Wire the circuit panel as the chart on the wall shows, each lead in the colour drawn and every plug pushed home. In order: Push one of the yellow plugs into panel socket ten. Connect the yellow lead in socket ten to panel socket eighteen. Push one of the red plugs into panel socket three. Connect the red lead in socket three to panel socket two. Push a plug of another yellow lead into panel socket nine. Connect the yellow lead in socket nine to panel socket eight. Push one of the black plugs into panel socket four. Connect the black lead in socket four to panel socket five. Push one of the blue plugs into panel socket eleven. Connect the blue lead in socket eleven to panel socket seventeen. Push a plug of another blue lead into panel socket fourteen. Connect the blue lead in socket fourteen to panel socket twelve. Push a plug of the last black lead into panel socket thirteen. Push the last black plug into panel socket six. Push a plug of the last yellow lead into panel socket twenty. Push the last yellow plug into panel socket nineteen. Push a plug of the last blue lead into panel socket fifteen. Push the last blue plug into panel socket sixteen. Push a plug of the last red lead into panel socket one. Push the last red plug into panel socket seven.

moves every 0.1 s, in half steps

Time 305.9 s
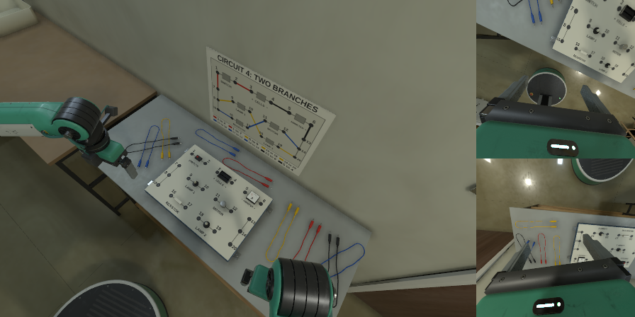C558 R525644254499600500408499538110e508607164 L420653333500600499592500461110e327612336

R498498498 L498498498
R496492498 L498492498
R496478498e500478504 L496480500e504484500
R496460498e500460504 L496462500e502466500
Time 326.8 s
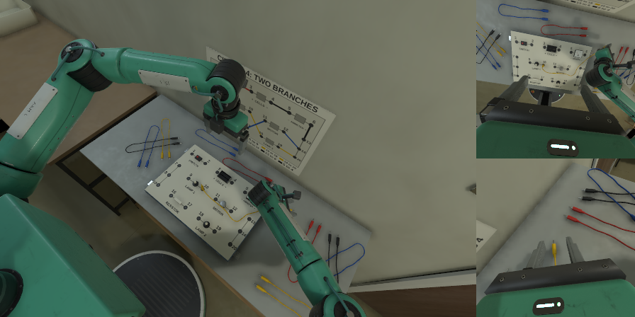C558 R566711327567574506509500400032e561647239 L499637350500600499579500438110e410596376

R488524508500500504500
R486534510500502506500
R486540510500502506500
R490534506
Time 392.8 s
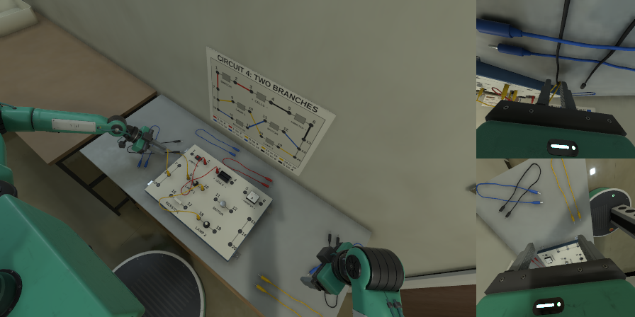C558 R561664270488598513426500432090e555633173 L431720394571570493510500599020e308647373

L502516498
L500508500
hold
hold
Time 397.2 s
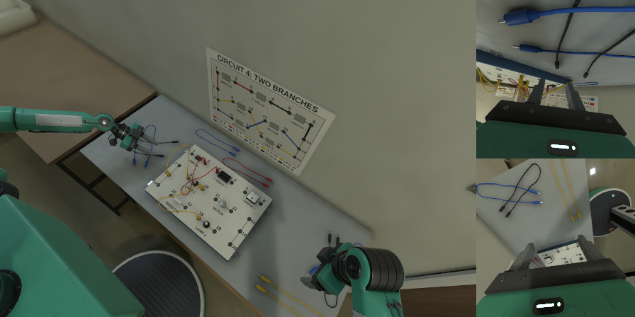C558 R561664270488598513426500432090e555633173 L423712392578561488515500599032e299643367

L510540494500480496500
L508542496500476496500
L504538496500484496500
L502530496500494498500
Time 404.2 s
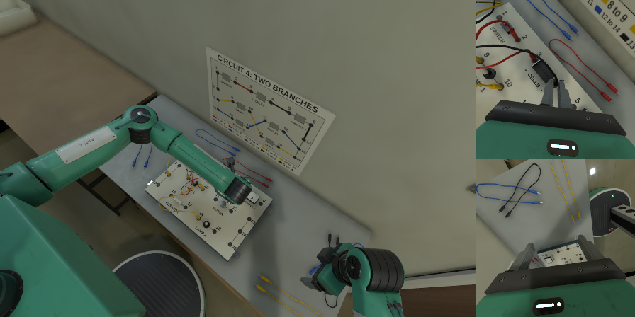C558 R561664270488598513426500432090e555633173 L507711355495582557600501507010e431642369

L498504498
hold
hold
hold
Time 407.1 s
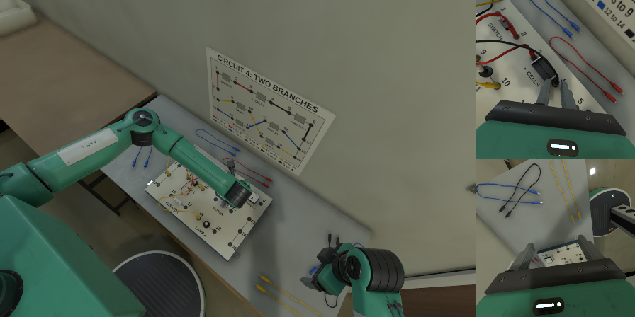C558 R561664270488598513426500432090e555633173 L507713354494581559600502507022e432643367

L503424458500490492500e516456491
L503418460501476484500e525426483
Re502500502 L503432470501462476500e523424483
L502454486503452468523e514436486
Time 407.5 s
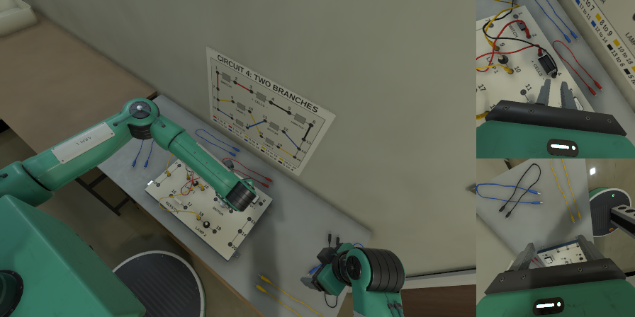C558 R561664270488598513426500432090e555633173 L508698346494581558597491522022e436630365

L498468496503446464500e508468492
L496472502503444464500e502472496
L490476508503446464500e500470498
L486480512505446464500
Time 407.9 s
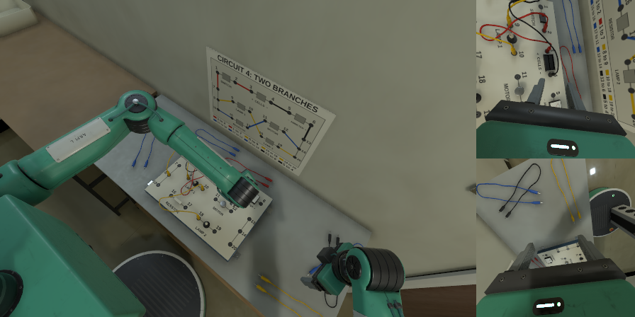C558 R561664270488598513426500432090e555633173 L508692346492582557575468557045e436622364

L481482519505446466500
L475486523505444466500e486480510
L471488531507444464500e480476515
L469488533507446464500e475490521
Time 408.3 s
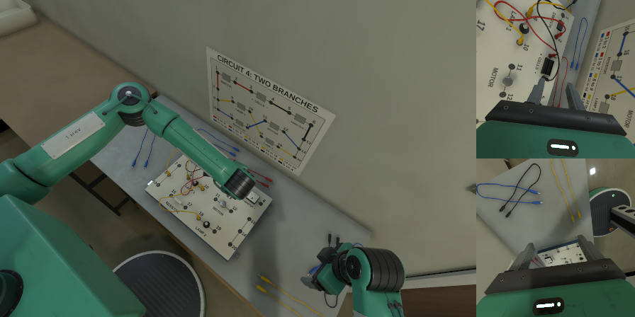C558 R561664270488598513426500432090e555633173 L503689351490582557537450578045e432618368

L463492537505446466500
L459492541505446466500
L454494548507446466500
L452496550507446468500
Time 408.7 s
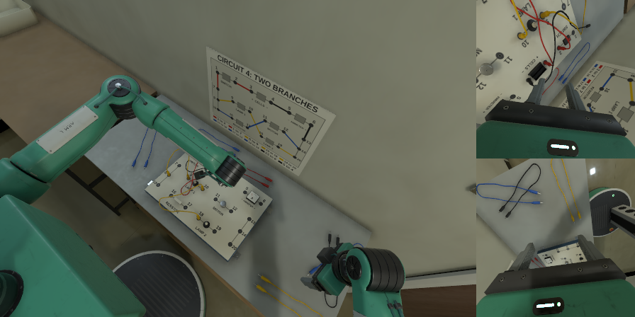C558 R561664270488598513426500432090e555633173 L496688360488582556490443582045e423619375

L448498554507446468500
L444500558507446468500
L438502564509448468500
L436502566509448470500
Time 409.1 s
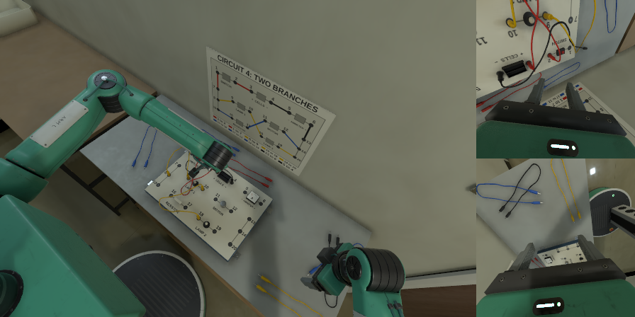C558 R561664270488598513426500432090e555633173 L485688373486583555447447567045e410621383

L436504566509448470500
L436506566509450470500
L434510566509448468500
L436512564509448468500
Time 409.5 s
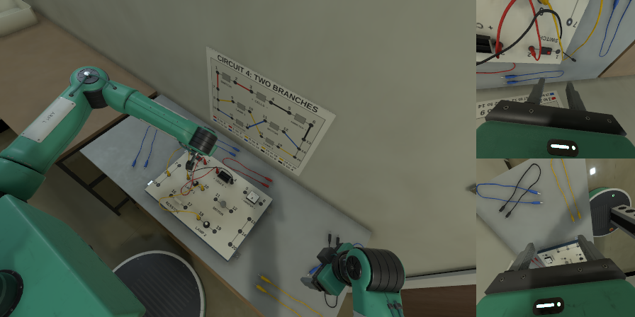C558 R561664270488598513426500432090e555633173 L472690387484583554417460538045e394625389

L436518564509448470500
L438522560509448470500
L440526560509448470500e442522510
L444532558511448470500
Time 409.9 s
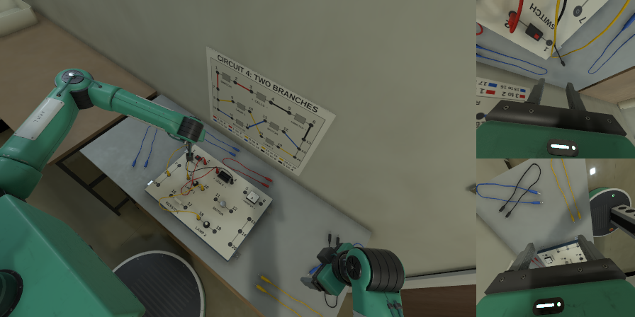C558 R561664270488598513426500432090e555633173 L459695400483583553402479500045e379630392

L442542558511448472500
L444552554509454474500
L453556546507468482500
L467552533506484490500
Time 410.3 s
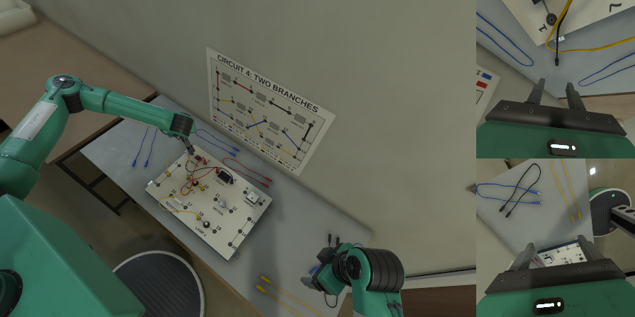C558 R561664270488598513426500432090e555633173 L449705412481583552405498467045e368637393

L481532517
hold
L498498498500500500500
hold
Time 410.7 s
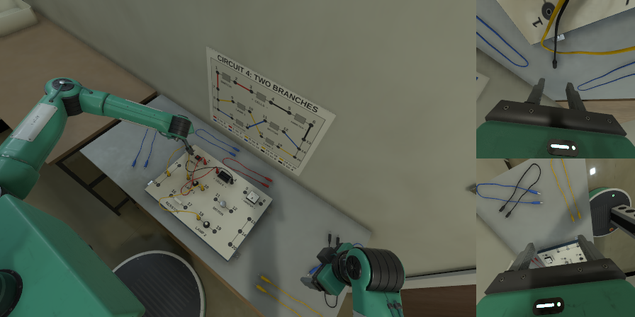C558 R561664270488598513426500432090e555633173 L446709414480583552406500465045e367639393

L500500500500500500480
L502514500504496502500
L506528500508490504500
L506538502512484504500
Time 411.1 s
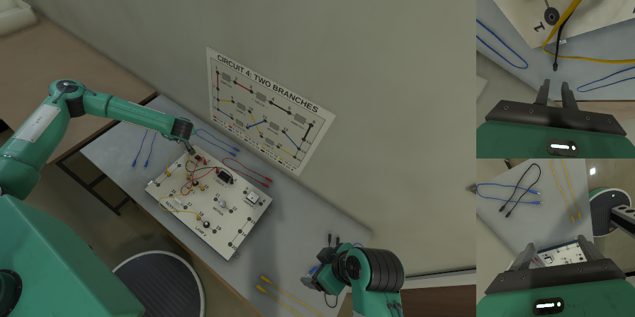C558 R561664270488598513426500432090e555633173 L447712414477581554408500462025e370641393

L506542502514482506500
L502538500510488504500
L502530498e522516495
L498522500e510506498
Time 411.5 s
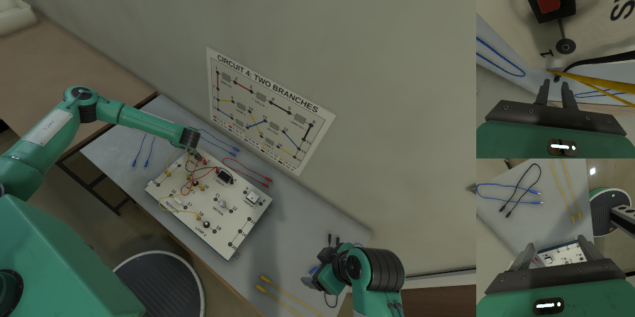C558 R561664270488598513426500432090e555633173 L448720414471577557411500454025e376646392

L498516500
hold
L498502500
L498500500500500500475
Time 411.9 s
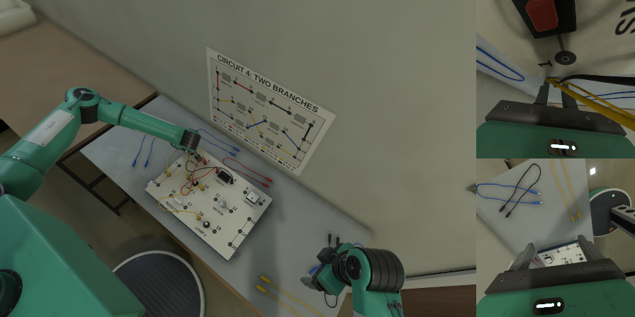C558 R561664270488598513426500432090e555633173 L449723414471577557411500454025e377647391

hold
hold
hold
hold
hold
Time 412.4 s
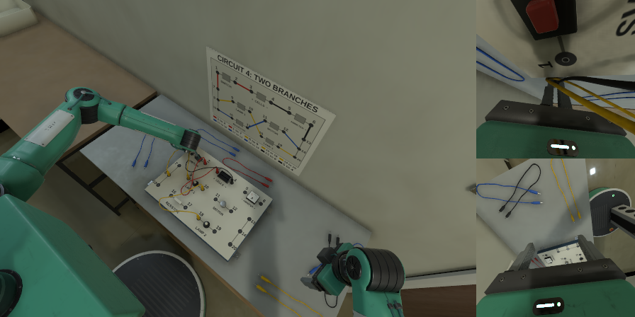C558 R561664270488598513426500432090e555633173 L449723414471577557411500454009e377647391

L506472490
L517444479498500498500
L535420465490500496500
L548412452480500495500
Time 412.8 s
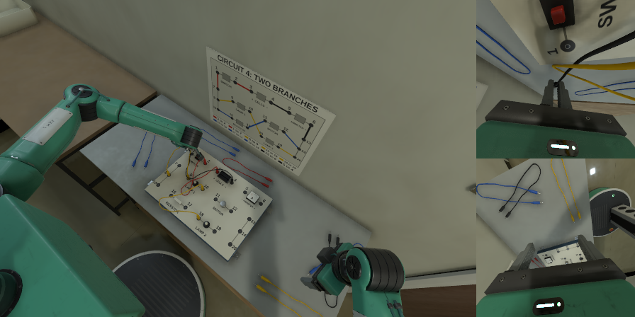C558 R561664270488598513426500432090e555633173 L452713410472579555411500454009e379643392

L564416438470502491500
L572432430462504487500
L576446425460504487500e546488492
L579458421457504485500e550492490
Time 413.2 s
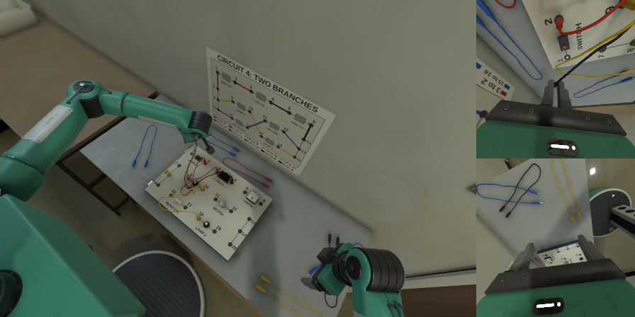C558 R561664270488598513426500432090e555633173 L467698396479592533410495457009e386639391

L585468417457504485500e554504486
L587476415457506483500
L589482413459506483500
L589488413461504483500
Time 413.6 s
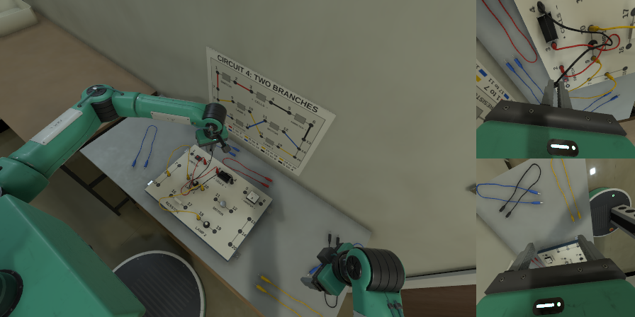C558 R561664270488598513426500432090e555633173 L486693378490599504408492462009e398641387

L589492411459504481500
L589496413457504479500
L587502415455506477500
L581510419455506477500
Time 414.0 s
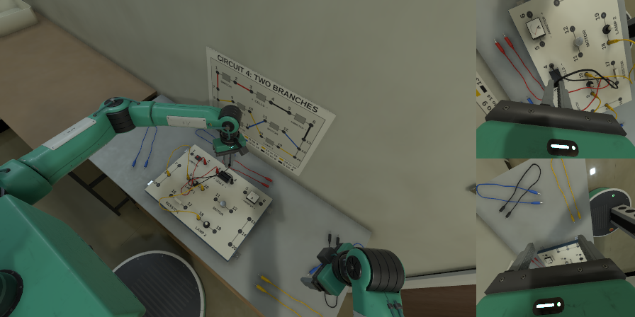C558 R561664270488598513426500432090e555633173 L505692360503597474405494468009e410648381

L576524423453504476500
L568536432455504475500
L546548450467502481500
L527552471482502489500
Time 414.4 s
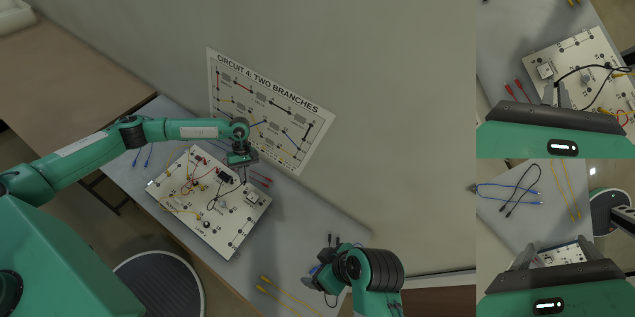C558 R561664270488598513426500432090e555633173 L520699345515583446404499472009e418660374

L508534490
L500512496
hold
hold
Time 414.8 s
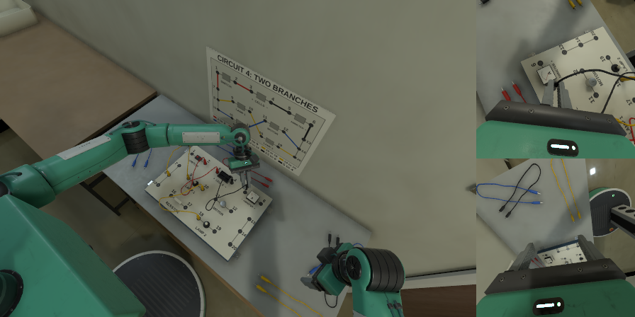C558 R561664270488598513426500432090e555633173 L521703344516581443404500472009e418663372

hold
hold
hold
hold
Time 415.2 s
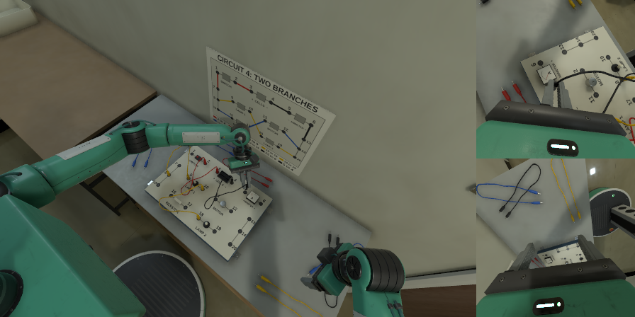C558 R561664270488598513426500432090e555633173 L521703344516581444404500472009e418663372

hold
hold
hold
L494512506496500498500
